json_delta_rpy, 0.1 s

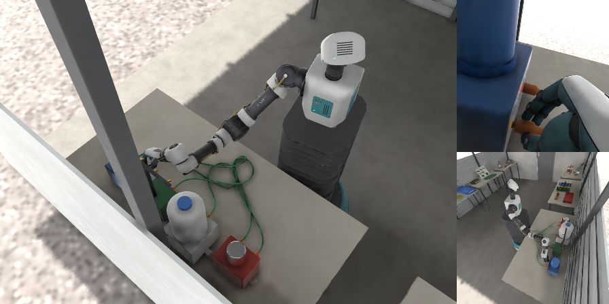R 582 -610 59, 37 -27 -89, -31 -94 15, 12, tips 13 33 124, 24 59 126, 6 60 125, -10 43 56, -22 42 51. Base. Camera 1273 244 1608, -50 -30 -81, -49 87 -2

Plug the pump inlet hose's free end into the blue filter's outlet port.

{"arm": {"position": {"x": 3.2, "y": 0.7, "z": 0.5}, "grip": 0.00, "middle": {"middle_x": 0.6, "middle_y": -0.9, "middle_z": -1.0}}}
